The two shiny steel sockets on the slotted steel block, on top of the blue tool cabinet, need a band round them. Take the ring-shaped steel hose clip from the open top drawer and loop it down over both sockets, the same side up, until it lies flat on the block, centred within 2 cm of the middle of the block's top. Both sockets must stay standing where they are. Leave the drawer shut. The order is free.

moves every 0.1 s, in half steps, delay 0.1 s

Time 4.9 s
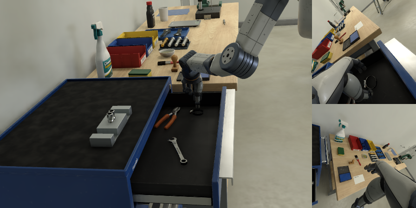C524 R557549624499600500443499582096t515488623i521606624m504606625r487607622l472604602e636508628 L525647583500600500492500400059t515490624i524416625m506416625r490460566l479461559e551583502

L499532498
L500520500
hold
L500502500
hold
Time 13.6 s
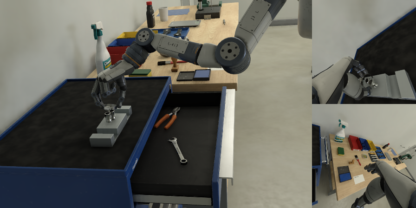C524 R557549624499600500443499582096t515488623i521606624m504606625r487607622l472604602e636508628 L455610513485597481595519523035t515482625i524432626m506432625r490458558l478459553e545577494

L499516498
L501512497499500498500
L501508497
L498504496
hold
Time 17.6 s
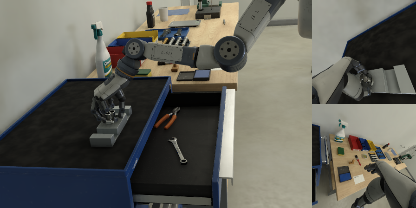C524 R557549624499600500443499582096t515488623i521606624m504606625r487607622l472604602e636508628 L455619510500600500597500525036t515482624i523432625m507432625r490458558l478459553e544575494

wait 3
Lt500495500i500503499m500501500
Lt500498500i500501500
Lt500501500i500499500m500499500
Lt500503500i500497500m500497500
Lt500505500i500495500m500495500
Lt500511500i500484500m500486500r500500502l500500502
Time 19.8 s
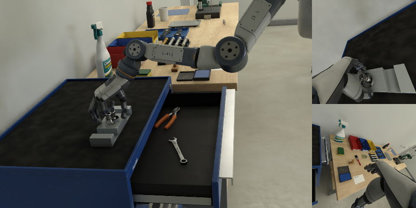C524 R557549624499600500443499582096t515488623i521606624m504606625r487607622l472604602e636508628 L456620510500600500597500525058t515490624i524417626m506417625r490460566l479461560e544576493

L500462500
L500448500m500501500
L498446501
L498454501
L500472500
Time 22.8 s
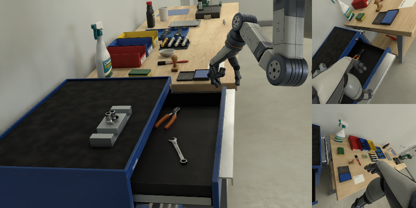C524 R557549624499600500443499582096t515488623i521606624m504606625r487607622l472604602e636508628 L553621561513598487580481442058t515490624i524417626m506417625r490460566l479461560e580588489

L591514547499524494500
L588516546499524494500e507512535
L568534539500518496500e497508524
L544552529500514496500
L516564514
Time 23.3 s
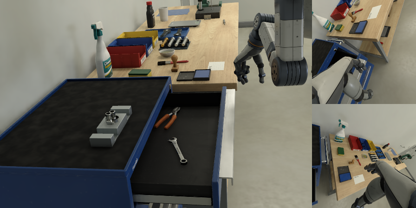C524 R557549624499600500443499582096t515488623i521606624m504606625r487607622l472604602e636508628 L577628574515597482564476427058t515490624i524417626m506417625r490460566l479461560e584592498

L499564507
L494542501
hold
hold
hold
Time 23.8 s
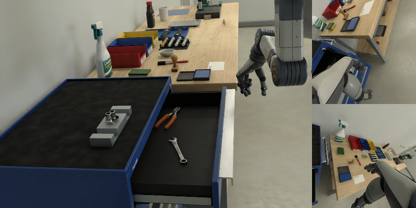C524 R557549624499600500443499582096t515488623i521606624m504606625r487607622l472604602e636508628 L578639575516597482562476425058t515490624i524417626m506417625r490460566l479461560e583592497

L484500499
L467502502
L448502505
L434502508
L413502512499500503500
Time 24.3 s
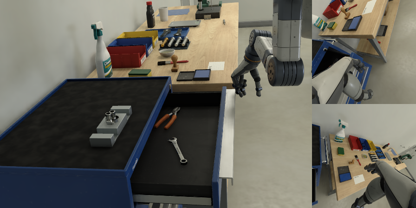C524 R557549624499600500443499582096t515488623i521606624m504606625r487607622l472604602e636508628 L571639576516597482561476425055t515490624i524417626m507422625r490460566l479461560e578592498

L395504515m498493501
L389504518m498492501
L392504519m498492500
L394504518m498493500
L396504517
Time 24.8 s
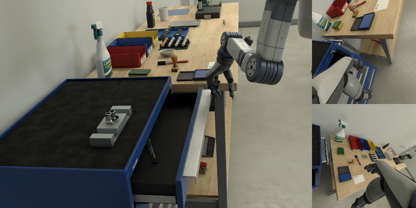C524 R557549624499600500443499582096t515488623i521606624m504606625r487607622l472604602e636508628 L547639580515597482561476425057t515490624i524417626m507419625r490460566l479461560e567590503

L405504516m498494500
L417504514m498494500
L436504511
L454502506
L467502506m500499501
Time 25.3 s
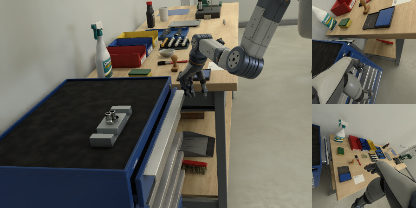C524 R557549624499600500443499582096t515488623i521606624m504606625r487607622l472604602e636508628 L523639584516597482562476425060t515490624i524417626m505414625r490460566l479461560e555587511

L476500506
Lm501503500
L496500500m501503500
Lm500503499
L500500500
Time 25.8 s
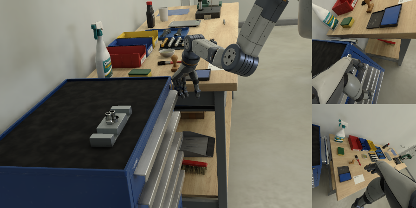C524 R557549624499600500443499582096t515488623i521606624m504606625r487607622l472604602e636508628 L519639585516597482562476425059t515490624i524417626m506416626r490460566l479461560e553586513

L504498500m500501500
L517490498
L533482494
L547472491m500499500
L553468490
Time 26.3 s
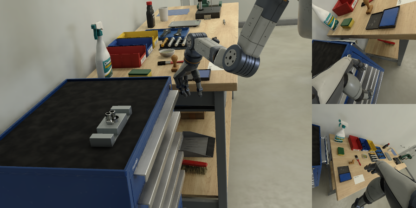C524 R557549624499600500443499582096t515488623i521606624m504606625r487607622l472604602e636508628 L522637584515597482562476425058t515490624i524417626m506418625r490460566l479461560e554587511

L551470489
L541478492
L522488495
hold
hold
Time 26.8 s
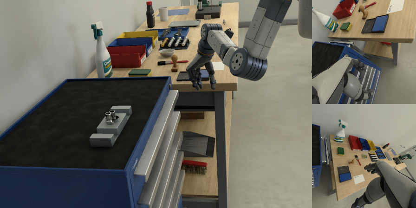C524 R557549624499600500443499582096t515488623i521606624m504606625r487607622l472604602e636508628 L534630582515597482562476425058t515490624i524417626m506417625r490460566l479461560e558588507

hold
hold
hold
hold
hold
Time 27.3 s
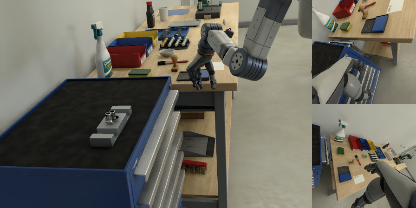C524 R557549624499600500443499582096t515488623i521606624m504606625r487607622l472604602e636508628 L534630582515597482562476425058t515490624i524417626m506417625r490460566l479461560e558588507

hold
hold
hold
hold
hold
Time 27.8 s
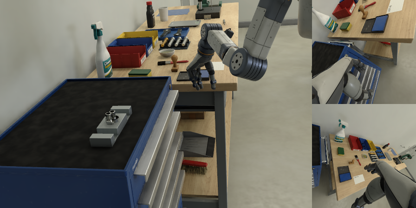C524 R557549624499600500443499582096t515488623i521606624m504606625r487607622l472604602e636508628 L534630582515597482562476425058t515490624i524417626m506417625r490460566l479461560e558588507

done
